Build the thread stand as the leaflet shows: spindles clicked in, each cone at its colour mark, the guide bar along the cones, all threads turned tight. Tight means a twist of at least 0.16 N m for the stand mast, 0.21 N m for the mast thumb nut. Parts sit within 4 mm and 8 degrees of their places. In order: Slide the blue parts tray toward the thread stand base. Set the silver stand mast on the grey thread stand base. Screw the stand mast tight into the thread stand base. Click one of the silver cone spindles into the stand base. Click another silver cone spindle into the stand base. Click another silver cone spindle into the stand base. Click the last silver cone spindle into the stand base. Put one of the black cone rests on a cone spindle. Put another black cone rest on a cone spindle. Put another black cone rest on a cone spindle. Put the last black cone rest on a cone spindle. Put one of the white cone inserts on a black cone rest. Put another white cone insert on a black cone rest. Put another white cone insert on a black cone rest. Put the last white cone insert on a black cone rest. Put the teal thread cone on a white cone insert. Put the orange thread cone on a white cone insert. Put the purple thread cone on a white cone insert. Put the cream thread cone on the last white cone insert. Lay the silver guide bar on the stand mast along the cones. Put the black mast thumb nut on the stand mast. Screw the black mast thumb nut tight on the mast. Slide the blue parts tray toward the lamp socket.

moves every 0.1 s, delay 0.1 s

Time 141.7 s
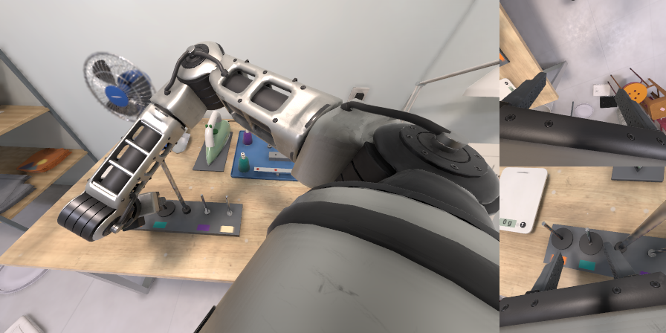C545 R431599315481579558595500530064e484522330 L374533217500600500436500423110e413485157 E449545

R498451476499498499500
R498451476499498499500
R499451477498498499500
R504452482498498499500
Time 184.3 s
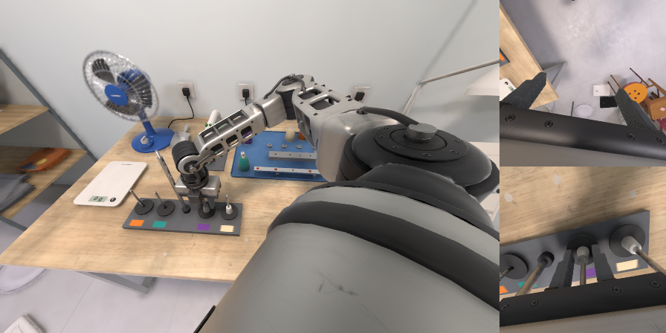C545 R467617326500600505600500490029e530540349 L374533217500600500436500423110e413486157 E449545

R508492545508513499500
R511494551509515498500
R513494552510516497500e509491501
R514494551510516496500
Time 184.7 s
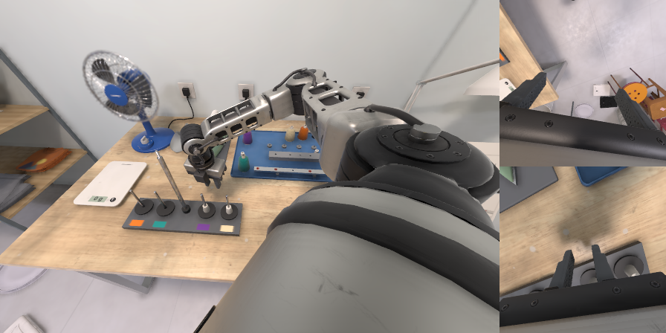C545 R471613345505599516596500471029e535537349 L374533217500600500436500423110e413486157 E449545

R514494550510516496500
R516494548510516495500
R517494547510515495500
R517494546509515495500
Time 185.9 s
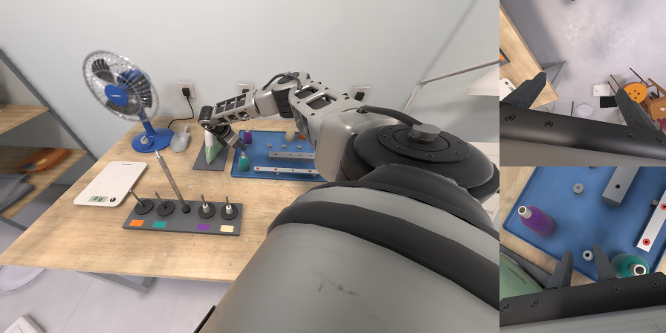C545 R495614395548582533556500417032e528539349 L374533217500600500436500423110e413486157 E449545

hold
hold
hold
R499507500
R499514500
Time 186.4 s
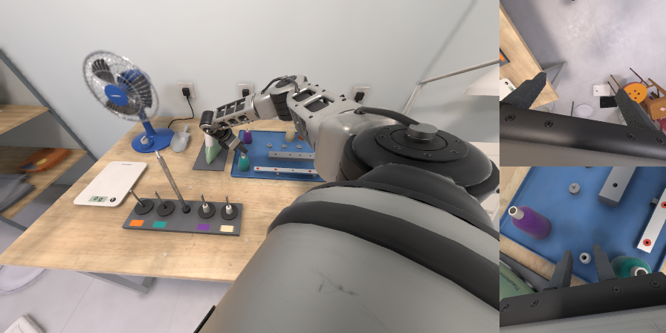C545 R496616395549581532555500417032e527540348 L374533217500600500436500423110e413486157 E449545

R500516500
R499514500
R500509500
hold
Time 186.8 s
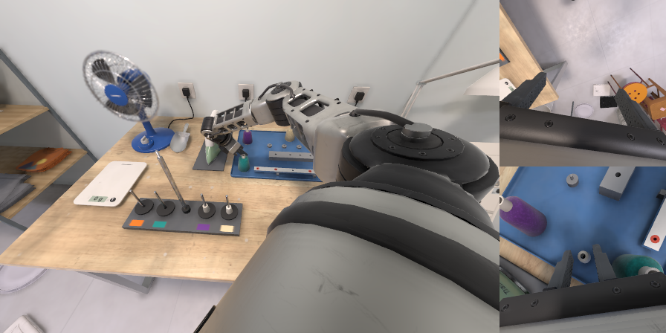C545 R496623395549581532555500417032e525543347 L374533217500600500436500423110e413486157 E449545

hold
R500499500500500500468
hold
R500500500
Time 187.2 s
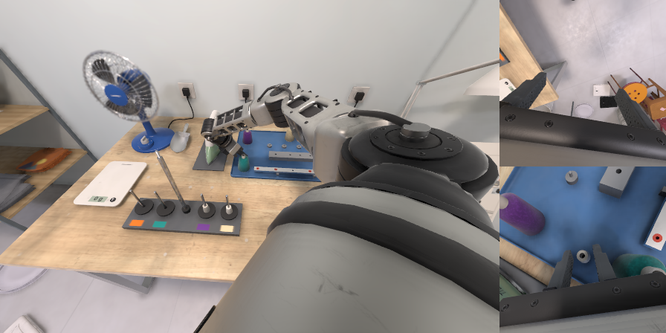C545 R496623395549581532555500417031e524544347 L374533217500600500436500423110e413486157 E449545

hold
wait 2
R500489500
R498478499
R491471493500497500500
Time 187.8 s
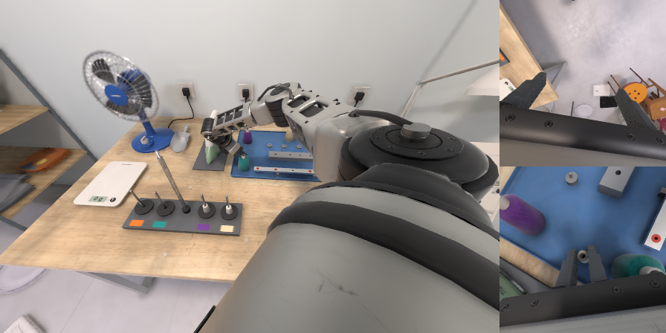C545 R496622395549581533555500417017e525543348 L374533217500600500436500423110e413486157 E449545

R484468486500494500500
R476467480500492500500
R471468476500490500500
R469469474500489499500
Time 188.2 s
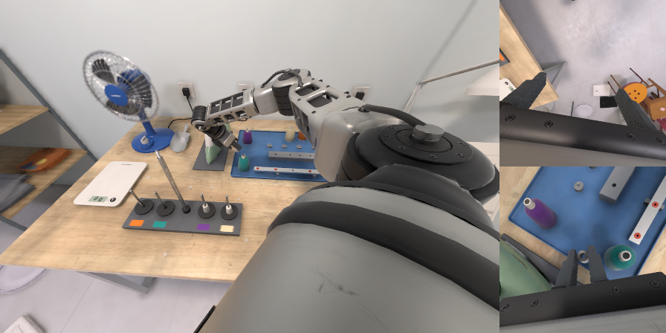C545 R489608389546581537562500422017e527536349 L374533217500600500436500423110e413486157 E449545

R469469474500489499500
R469469474499488500500e487484499
R469468474499488500500e484481497
R469468474500489500500e481483496
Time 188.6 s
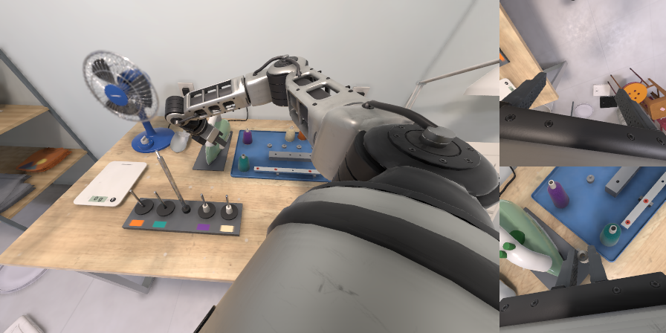C545 R475594378539581544575500434017e523530349 L374533217500600500436500423110e413486157 E449545

R468468474500489500500e480487495
R468468475500489500500
R469469474500489500500e479481492
R468469474500489500500e477470488
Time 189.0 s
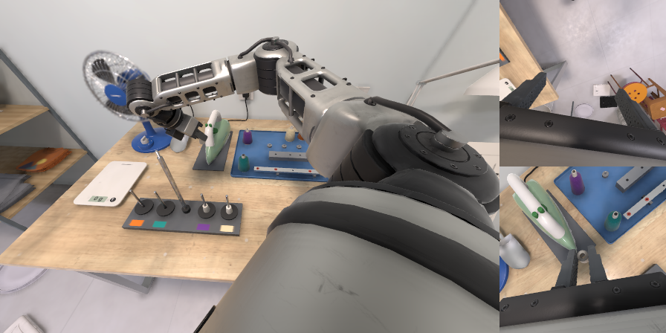C545 R461579367531581550585500448017e515523346 L374533217500600500436500423110e413486157 E449545

R468469474500488500500e477467485
R468468474499488500500e477470483
R469470473499489500500e478474482
R470479470500488500500e478483483
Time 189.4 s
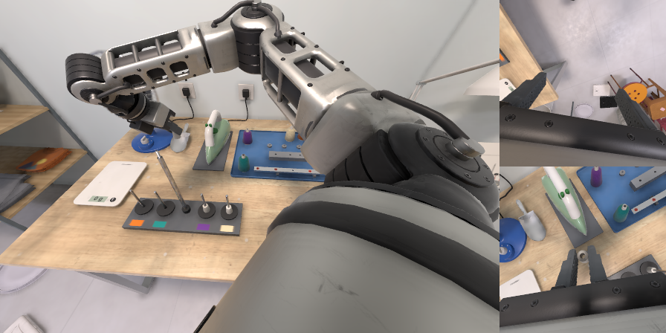C545 R447565355521581555593500464017e505510340 L374533217500600500436500423110e413486157 E449545

R471492468500488500500
R478512469500490500500
R486531472500491501500
R493542476500493501500
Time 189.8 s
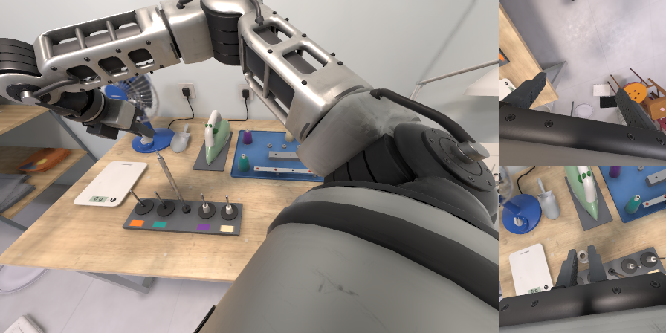C545 R435562341512581558598499480017e495507334 L374533217500600500436500423110e413486157 E449545

R496546479500495500500
R498546480500495500500
R498543481499496500500
R499533485499497500500
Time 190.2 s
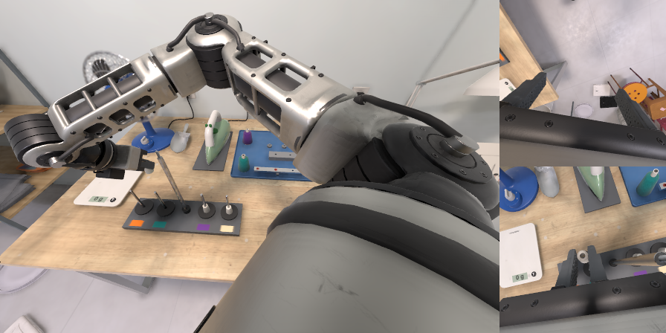C545 R432582331506581559599500489017e489516332 L374533217500600500436500423110e413486157 E449545

R499523490500498500500
R500512495
R500503499500499500500
hold
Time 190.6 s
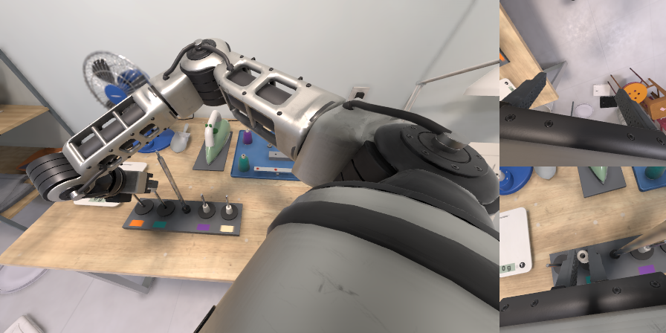C545 R432593327505581559600500492017e486522331 L374533217500600500436500423110e413486157 E449545

hold
hold
R500503500
R501507500
R501509499
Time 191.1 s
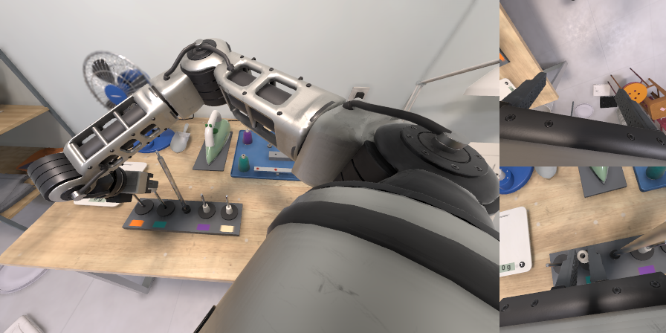C545 R432593327504581559600500493017e486522331 L374533217500600500436500423110e413486157 E449545

R500507499
R500504500
hold
hold
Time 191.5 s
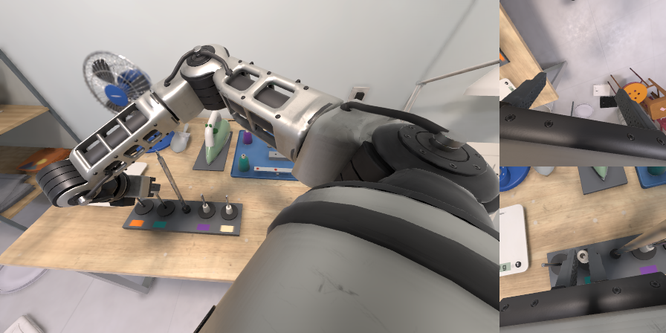C545 R432596327504581559600500493017e486524331 L374533217500600500436500423110e413486157 E449545

hold
R500509500e498501498
R500519500
R500525500
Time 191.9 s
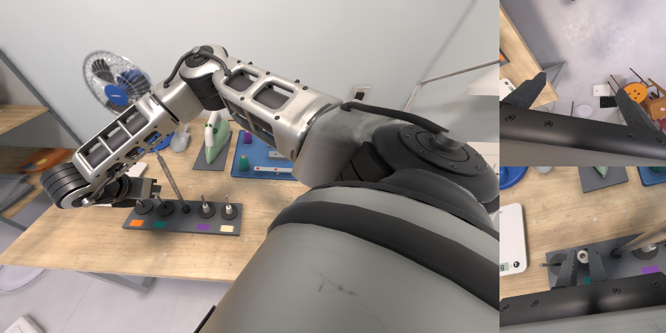C545 R432600327504581559600500493017e485525330 L374532217500600500436500423110e413486157 E449545

R500528500
R500529500
R500529500
R500524500
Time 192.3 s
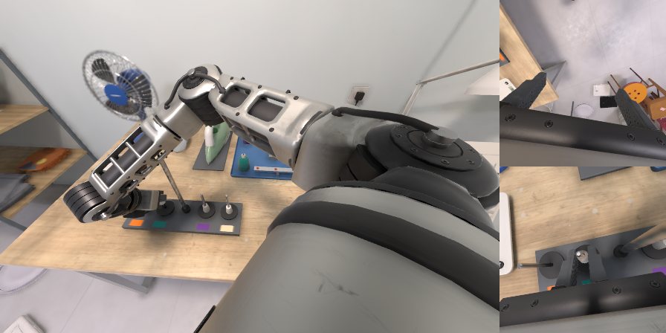C545 R432612327504581559600500493017e483533328 L374532217500600500436500423110e413486157 E449545

R500517500
R500509500
hold
hold
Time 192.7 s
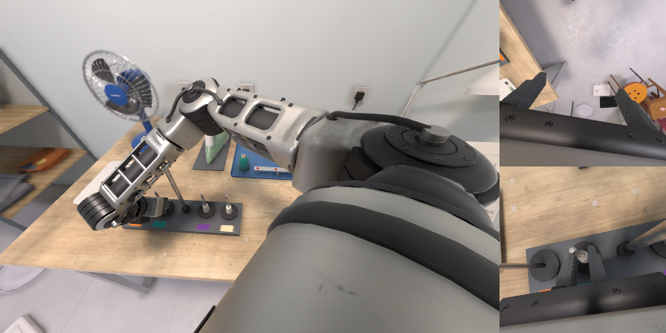C545 R432617327504581559600500493017e482536327 L374532217500600500436500423110e413486157 E449545

R500500500500500500512
hold
hold
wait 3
R500490493
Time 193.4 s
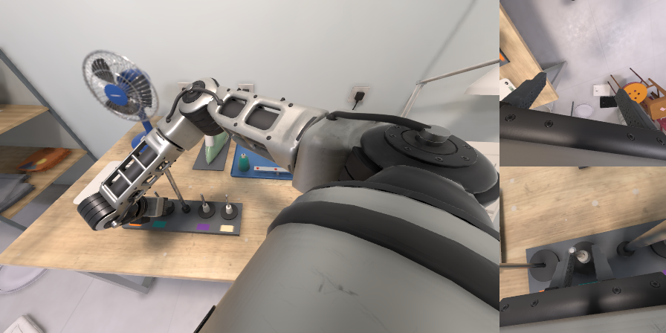C545 R432617327504581559600500493029e482536327 L374532217500600500436500423110e413486157 E449545

R499479485499500500500
R498472474
R498469465498500500500
R498467461498500500500
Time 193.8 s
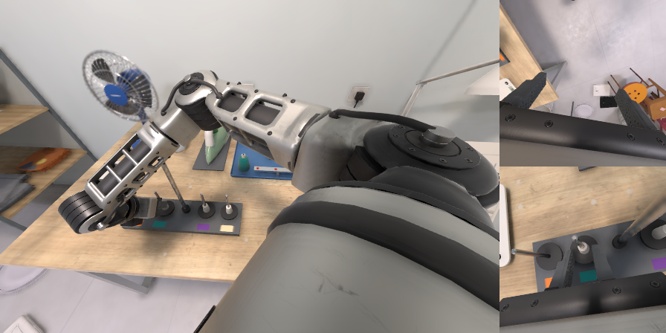C545 R431609320504581558600500493029e481532326 L374532217500600500436500423110e413486157 E449545

R501467462498501500500
R510471470497501500500
R520476483497500500500e505483504
R531486502497500500500
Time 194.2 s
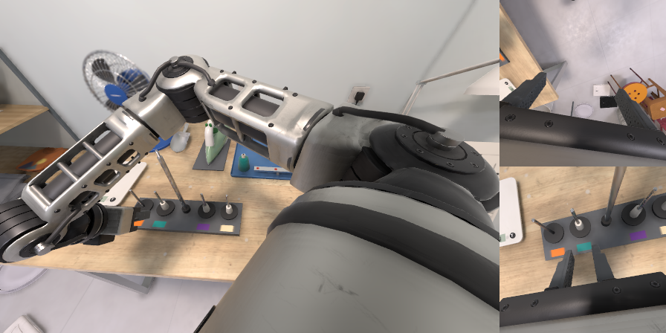C545 R433595304504584555600500493029e478525323 L374532217500600500436500423110e413486157 E449545

R539495517497500500500
R543501526
R544504530498500499500
R544505531497501499500
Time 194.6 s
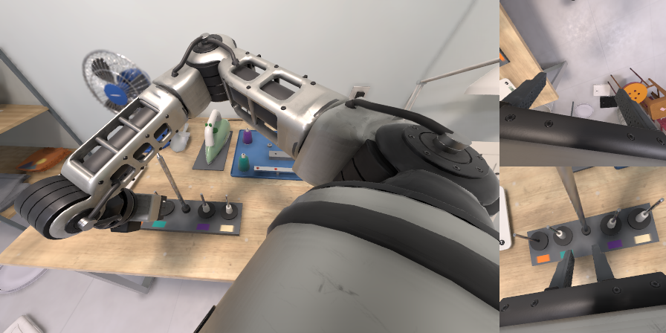C545 R449591309503585552600501493029e490520334 L374532217500600500436500423110e413486157 E449545

R543504530
R543504530498500500500e553497522
R543504530498500500500e557498518
R543504530498500500500e561501513
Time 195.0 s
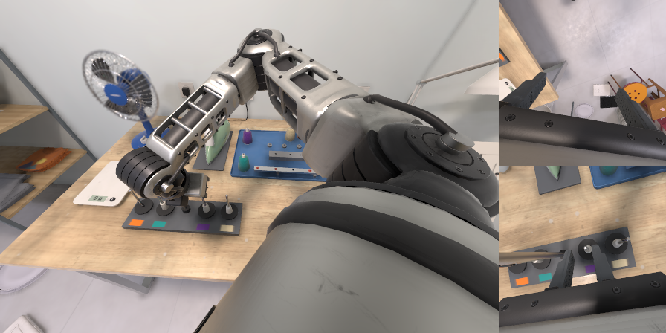C545 R468593323503587549600500493029e512520345 L374532217500600500436500423110e413486157 E449545

R543505530498500499500e564503508
R543504530498500500500e568504501
R543504529498500500500e572512494
R543504530498500500500e574519485
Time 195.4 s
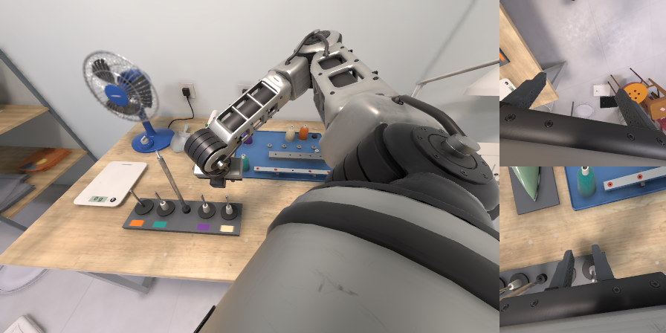C545 R487596336503589545600500493029e541521349 L374533217500600500436500423110e413486157 E449545

R543505530498500500500
R543504530498500500500
R543503530
R543504531499501500500e550512464
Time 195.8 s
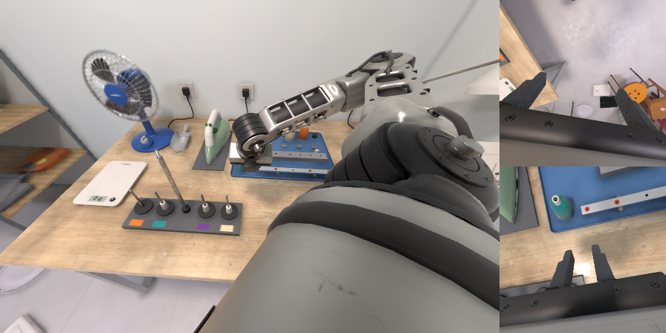C545 R506597349502591542600500494029e573529339 L374532217500600500436500423110e413486157 E449545

R544504530498501499500e541508463
R544504530498500499500
R543504530498500500500
R543504530498500500500
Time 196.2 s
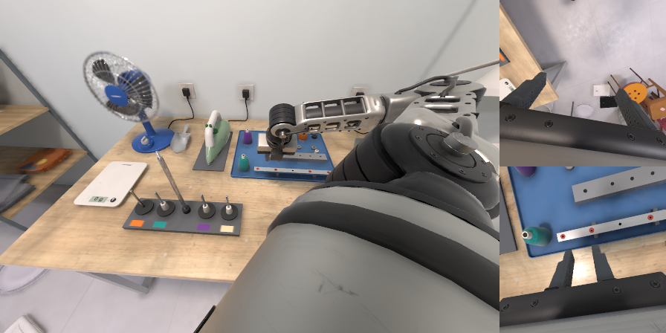C545 R525599362503592540600500493029e592535322 L374533217500600500436500423110e413486157 E449545

R542504530498500500503e516504477
R543504530498500500500e511504482
R543504530e508503486
R543504530499500500500e504502492
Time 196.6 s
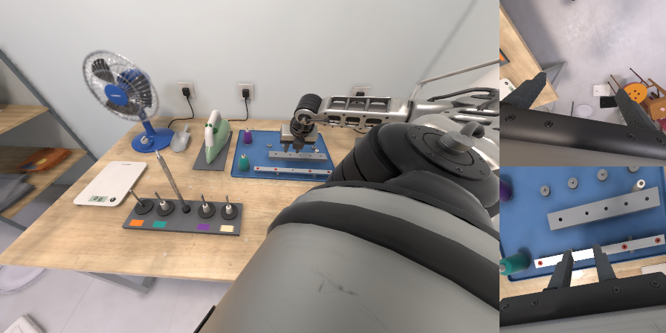C545 R545601375503593536600500493032e599536312 L374533217500600500436500423110e413486157 E449545

R543504530498500500500e502502496
R542503530498500500500e499502501
R542504529498499500500
R539504528
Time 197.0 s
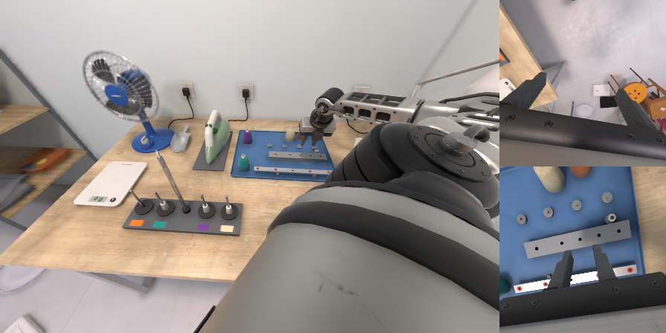C545 R564603388502594533600500493032e600537310 L374533217500600500436500423110e413486157 E449545

R536505525499500499500
R525509517
R513513509499500500500e495502508
R505509504e497504504
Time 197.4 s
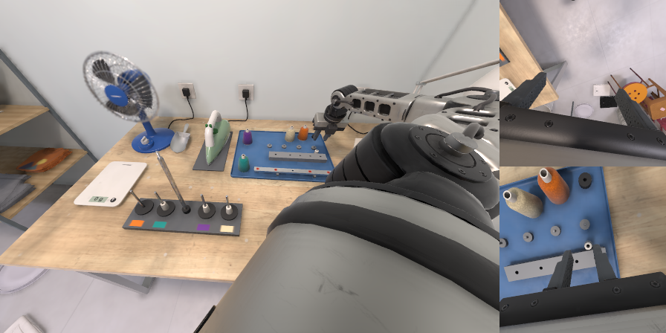C545 R579606399502595531600500493032e598536314 L374533217500600500436500423110e413486157 E449545

hold
hold
hold
hold
